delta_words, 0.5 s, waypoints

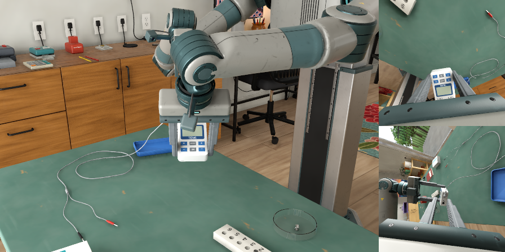R -9 266 850, 5 57 -82, -3 82 57, 32. L 5 346 735, -2 86 50, -100 -1 -3, 64. Camera 444, 0 37 93, 100 1 0

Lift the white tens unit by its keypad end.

R down 3 near 6 tipaway 0 L right 9 up 9 away 8 tipaway 5 ccw 2 close 14
